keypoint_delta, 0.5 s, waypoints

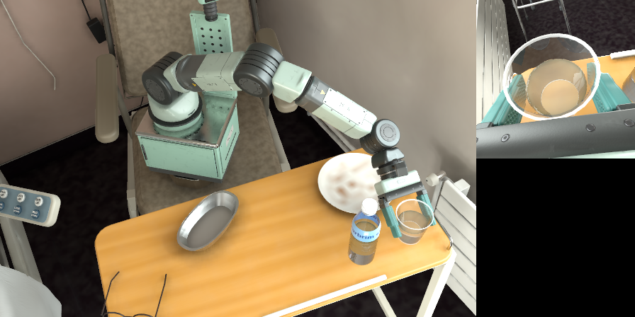R 326 1133 738, 28 52 -81, -95 0 -33, 78. Camera 1196, -5 76 65, 100 7 0

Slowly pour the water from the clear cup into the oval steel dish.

R467449560467500476471501507
